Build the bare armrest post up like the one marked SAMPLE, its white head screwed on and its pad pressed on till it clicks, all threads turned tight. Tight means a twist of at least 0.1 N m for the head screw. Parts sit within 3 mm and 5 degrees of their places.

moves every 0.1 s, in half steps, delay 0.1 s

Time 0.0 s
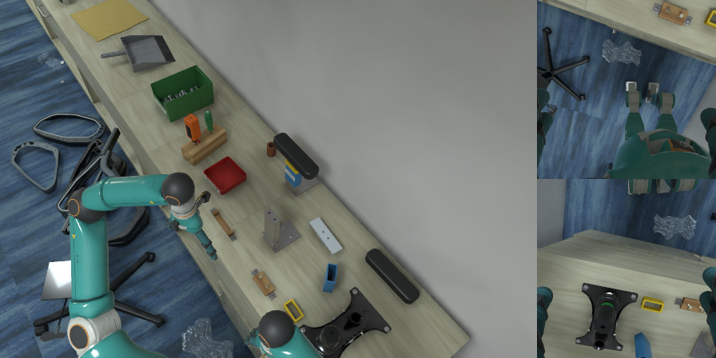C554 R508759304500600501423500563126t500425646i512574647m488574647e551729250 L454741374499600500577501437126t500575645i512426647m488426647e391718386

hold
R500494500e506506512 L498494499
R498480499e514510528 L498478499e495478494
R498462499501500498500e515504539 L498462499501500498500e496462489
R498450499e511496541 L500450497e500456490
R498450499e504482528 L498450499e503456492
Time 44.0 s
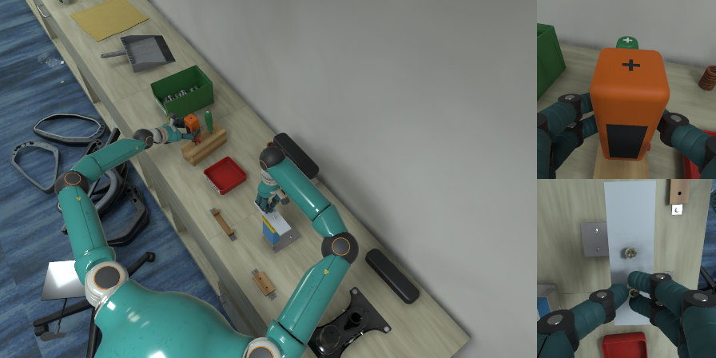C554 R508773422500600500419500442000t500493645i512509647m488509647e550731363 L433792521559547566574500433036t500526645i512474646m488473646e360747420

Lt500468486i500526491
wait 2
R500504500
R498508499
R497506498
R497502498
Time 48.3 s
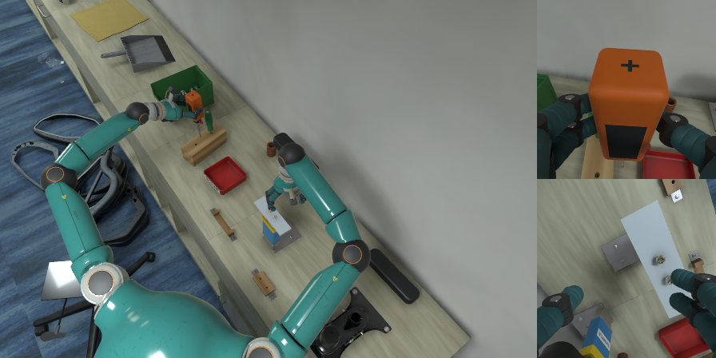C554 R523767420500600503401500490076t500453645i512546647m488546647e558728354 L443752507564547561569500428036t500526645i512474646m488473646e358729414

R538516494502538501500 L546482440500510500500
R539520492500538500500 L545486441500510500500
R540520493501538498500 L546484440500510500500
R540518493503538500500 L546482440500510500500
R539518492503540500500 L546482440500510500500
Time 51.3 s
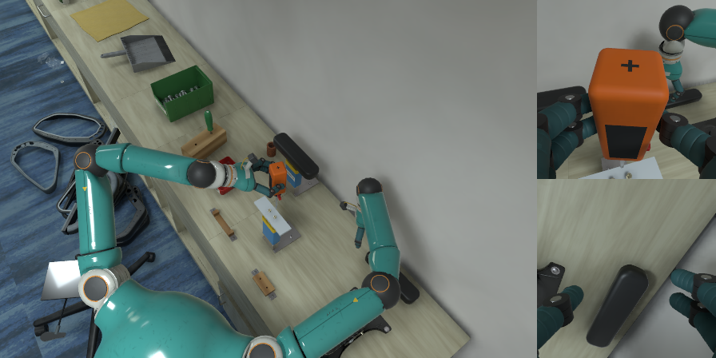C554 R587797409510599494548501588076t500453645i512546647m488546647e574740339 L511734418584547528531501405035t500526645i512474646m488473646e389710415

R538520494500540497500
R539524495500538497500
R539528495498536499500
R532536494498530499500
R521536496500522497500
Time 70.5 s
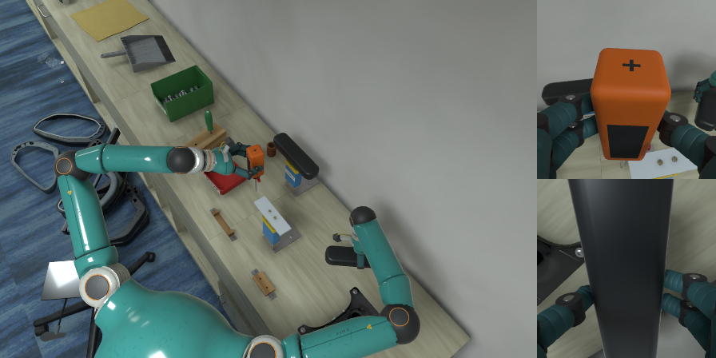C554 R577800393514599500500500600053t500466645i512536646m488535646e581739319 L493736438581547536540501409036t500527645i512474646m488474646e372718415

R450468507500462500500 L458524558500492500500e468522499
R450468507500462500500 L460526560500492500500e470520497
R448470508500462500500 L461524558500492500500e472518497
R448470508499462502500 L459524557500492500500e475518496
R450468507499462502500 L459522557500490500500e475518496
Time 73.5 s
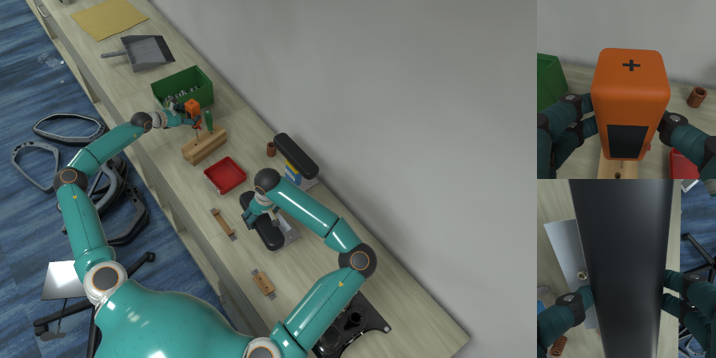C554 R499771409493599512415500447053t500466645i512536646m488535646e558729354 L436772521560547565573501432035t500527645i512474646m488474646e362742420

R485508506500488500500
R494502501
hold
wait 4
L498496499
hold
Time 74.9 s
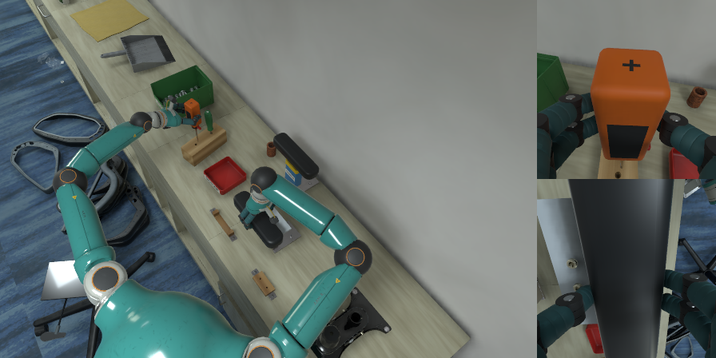C554 R500772412492599511418500443053t500466645i512536646m488535646e558731356 L435772521560547565573501432035t500527645i512474646m488474646e361742419

R550500533 L488506496
R543498530 L494510498
R530498520 L498522499
R514504511 L500538500
R505516504500500500500 L501548498
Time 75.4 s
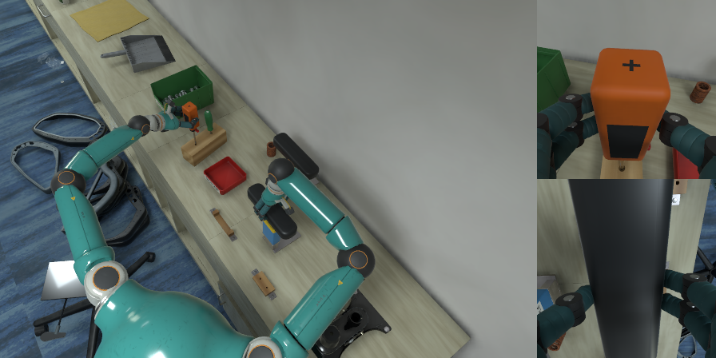C554 R510772418492599512418500443053t500466645i512536646m488535646e560733355 L433778521560547565573501432035t500527645i512474646m488474646e359744419

R500522500 L500552497
R501518498 L498554499
R501512498 L498546499
R500510500 L500532500
R500508500 L501516498
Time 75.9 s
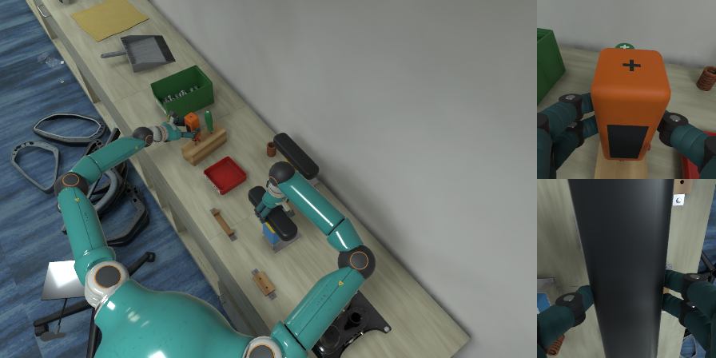C554 R510776418492599512418500442053t500466645i512536646m488536646e560735355 L433790520560547565574501432035t500527645i512474646m488474646e360749420

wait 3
R501504498
Lt500468485i500526491m500526491
hold
R502504497
hold
R502502497
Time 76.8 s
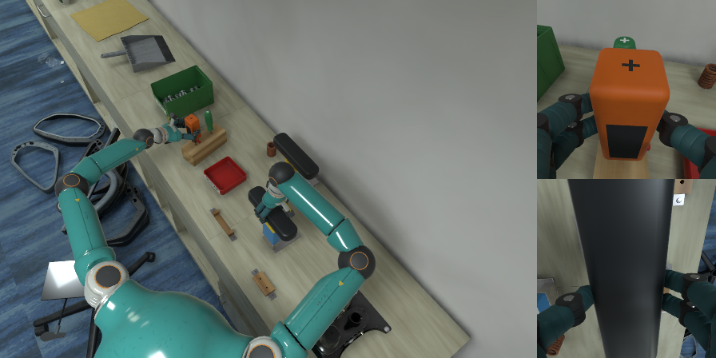C554 R510777418492599512418500443053t500466645i512536646m488536646e561735355 L433791520559547565574501432035t500526645i512474646m488474646e360750420

R503502500
R501506498
hold
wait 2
R501510498
R501516498
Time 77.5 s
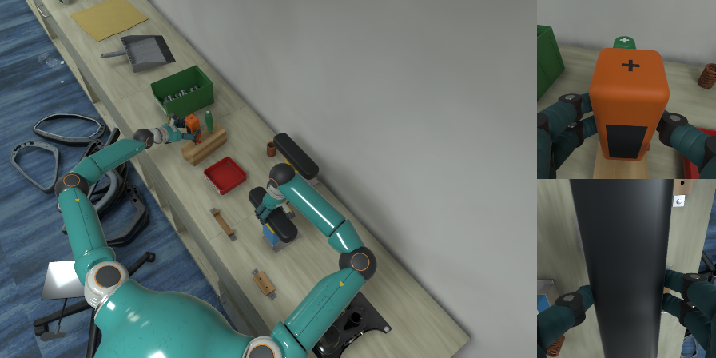C554 R510777418492599512418500443053t500466645i512536646m488536646e561735354 L433791520559547565573501432035t500526645i512474646m488474646e360750420

R501522498
R503524500
R503526500
R503528500
R503528500
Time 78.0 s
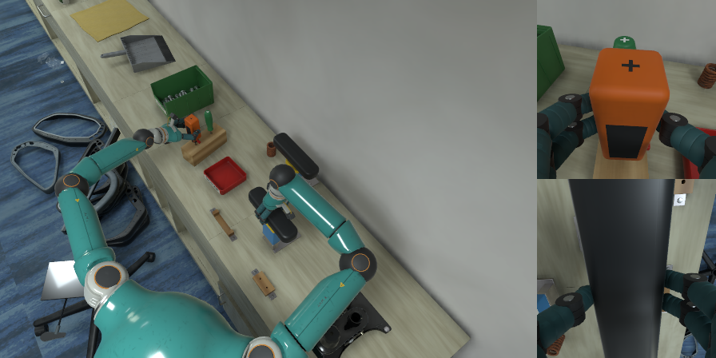C554 R510777418491599513418501443053t500466645i512536646m488536646e562736354 L433791520559547565573501432035t500526645i512474646m488474646e360750420

R503528500
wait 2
R502506501498500499500
R502508501497500500500
R502504501
R503496500
R501494498
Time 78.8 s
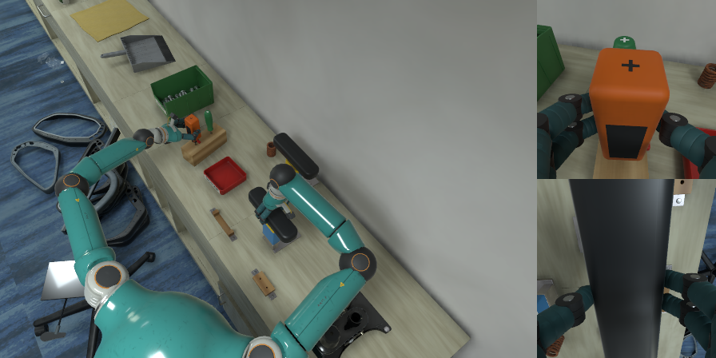C554 R510777418491599512418500443053t500466645i512536646m488536646e561736355 L433791520559547565574501432035t500526645i512474646m488474646e360750420

hold
hold
R501498498
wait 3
Rt500530490i500475494m500476494 Lt500472488i500523492m500523492
R503496500t500513498i500489499m500490499 L501500498t500488497i500510498m500510498
Rt500499500i500501500m500501500 Lt500501500i500499500m500499500
R500492500t500498500i500502500m500502500 L498498496t500502500i500498500m500498500
R500474500t500497500i500502500m500502500 L487484485t500503500i500497500m500497500
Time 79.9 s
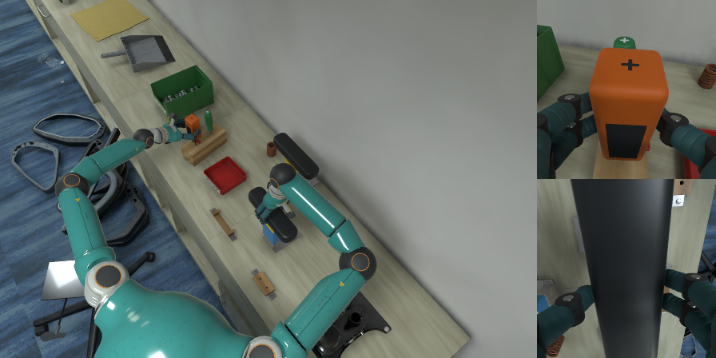C554 R510776418491599512418500443057t500464645i512538647m488538647e561736355 L433791520560547565573501432040t500528645i512471647m488471647e359750420

R500452500t500496500i500503500m500503500 L471470468t500504500i500497500m500497500
R498432496t500492500i500506500m500506500 L457458454t500507500i500494500m500494500
R493420492i500505500 L451456445m500495500
R487410487t500494501 L456472429498502499500i500496500
R483410482500500497500e475452496 L464492415498504499500
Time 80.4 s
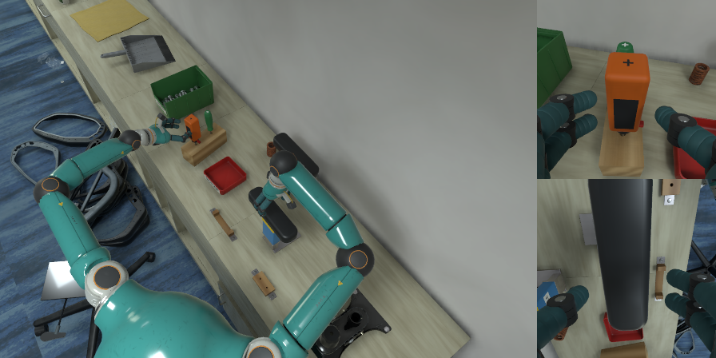C554 R509758416491599512418500443070t500457645i512543647m488543646e557728355 L423782507560547565573501432052t500535645i512465647m488465647e346742409

R485424481e476454495 L475504421
R488444486e482468497 L485508438498502499500
R495470494 L495506464498502499500
hold
hold
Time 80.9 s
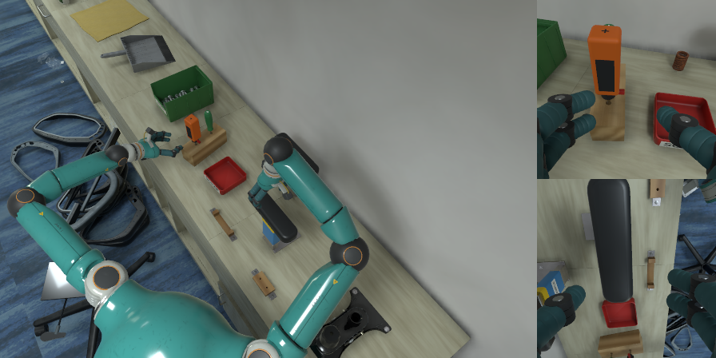C554 R506745413492599512418500442072t500455646i512544647m488543646e553720354 L419783494561547564572500431053t500535645i512465647m488465647e338739400

hold
hold
hold
hold
hold
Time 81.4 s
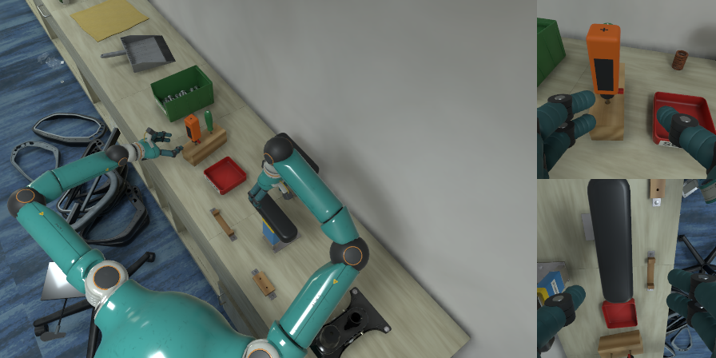C554 R506745413492599512418500442072t500455646i512544647m488543646e553720354 L419783494561547564572499431053t500535645i512465647m488465647e338739400

hold
hold
hold
hold
hold
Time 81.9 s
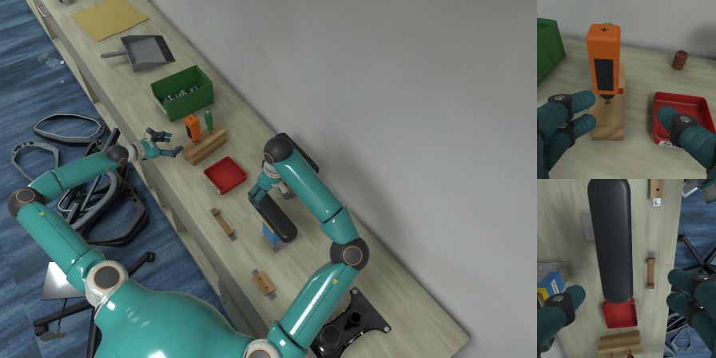C554 R506745413492599512418500442072t500455646i512544647m488543646e553720354 L419783494561547564572499431053t500535645i512465647m488465647e338739400

done
